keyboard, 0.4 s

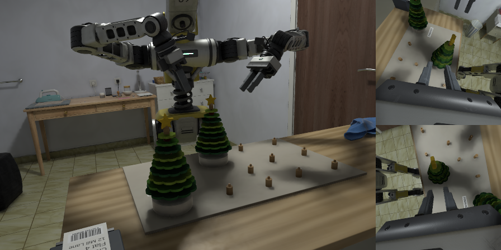R -15 90 877, 37 92 14, 35 0 -94, 26. L 196 112 925, -65 71 -28, -40 0 91, 31. Base. Camera 377, -2 24 97, 100 6 0

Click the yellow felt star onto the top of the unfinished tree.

esc
